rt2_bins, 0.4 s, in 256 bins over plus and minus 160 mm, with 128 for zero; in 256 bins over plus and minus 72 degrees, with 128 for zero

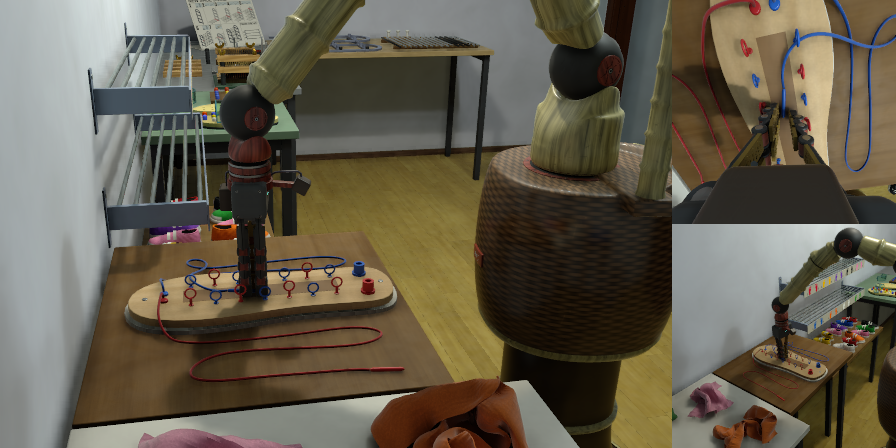R 637 230 43, 0 -1 -100, -2 -100 1, 16. Camera 576 1277 556, -6 -93 -37, -100 7 1

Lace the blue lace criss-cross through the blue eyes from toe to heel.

0 139 128 131 128 128 128 224
